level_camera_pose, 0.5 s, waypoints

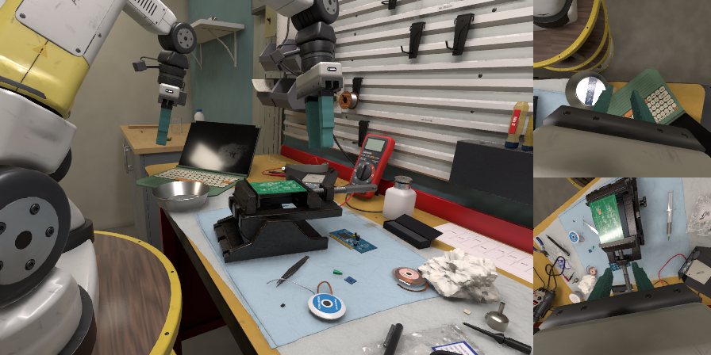R 113 107 617, 9 97 -23, -30 24 92, 42. L -280 147 826, -20 98 -6, -30 0 95, 39. Camera 299, 1 29 96, 100 -3 0
R528527404509597477470524592042 L430537456480598494470500595039

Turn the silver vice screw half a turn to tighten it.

R528526404507598480470521593042 L430537457480598494470500595039
